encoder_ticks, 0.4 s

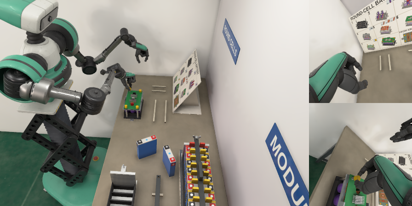R joints 70 -2 -95 86 41 -54 21, 379 238 915, 25 -7 -97, 27 96 0, 4, tips 15 33 124, 16 60 125, 7 45 63, -10 43 56, -22 42 51. L joints 13 23 17 121 11 -101 20, 447 400 1023, 1 -1 -100, -87 -49 0, 17, tips 15 -24 124, 15 -70 125, 6 -44 74, -10 -40 66, -22 -39 59. Torso joints 337. Base. Camera 594 -916 1785, -4 76 -65, 100 6 1
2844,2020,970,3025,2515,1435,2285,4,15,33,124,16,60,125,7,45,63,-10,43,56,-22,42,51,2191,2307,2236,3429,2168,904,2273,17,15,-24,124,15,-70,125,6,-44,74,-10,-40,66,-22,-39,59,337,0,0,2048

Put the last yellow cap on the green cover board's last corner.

2815,2020,990,3016,2503,1431,2262,0,16,43,121,18,49,121,7,45,63,-11,44,55,-21,41,51,2190,2307,2236,3429,2167,906,2273,17,15,-24,124,15,-69,125,6,-44,74,-10,-40,66,-21,-39,59,338,0,0,2048
